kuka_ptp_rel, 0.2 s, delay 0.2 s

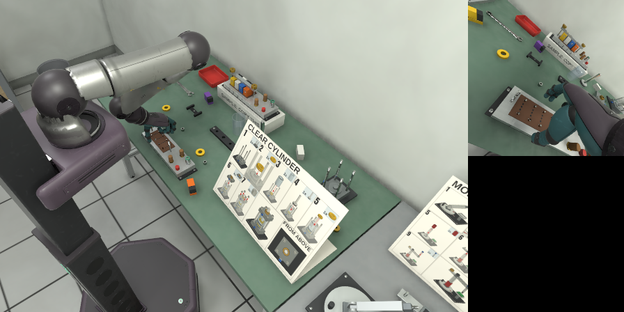R joints 16 93 38 119 29 -78 -33, 387 116 61, 0 -1 -100, 96 -28 0, 78, tips 15 0 124, 24 93 125, 7 93 125, -10 41 65, -22 40 58. Torso joints 901. Base. Camera -189 -688 1009, 52 40 -75, 61 -79 0

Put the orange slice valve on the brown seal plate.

PTP_REL {A1 7.59, A2 -0.25, A3 3.75, A4 0.57, A5 10.29, A6 -1.13, A7 3.57}
GRIP(78.1)
SET_ring({ring_x 0.0, ring_y -1.0, ring_z 1.0})
